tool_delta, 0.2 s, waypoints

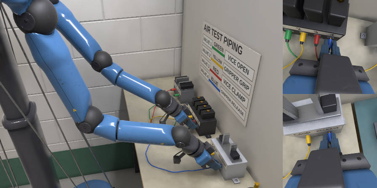R 250 718 660, 64 76 11, 17 0 -99, 12. L 208 719 911, 64 76 11, 16 0 -99, 12. Base. Camera 770, -3 51 86, 100 5 0

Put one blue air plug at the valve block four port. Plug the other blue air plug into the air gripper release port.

R510500510500502500488 L513500511499502500488
